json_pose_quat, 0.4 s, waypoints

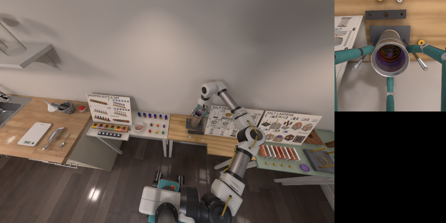R 647 -174 1070, 0 0 -100, 50 87 0, 71, tips 0 -41 199, 36 21 199, -36 21 199. Base. Camera 76 4 1877, 56 9 -82, 16 -99 0
{"arm": {"position": [0.647, -0.174, 1.070], "rotation": [0.001, 0.257, 0.966, 0.002], "gripper": 0.071, "thumb": [0.000, -0.041, 0.199], "index": [0.036, 0.021, 0.199], "middle": [-0.036, 0.021, 0.199]}, "base": [0.000, 0.000, 0.000]}

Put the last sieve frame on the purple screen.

{"arm": {"position": [0.647, -0.174, 1.065], "gripper": 0.056, "thumb": [0.000, -0.030, 0.197], "index": [0.022, 0.011, 0.196], "middle": [-0.022, 0.011, 0.196]}}
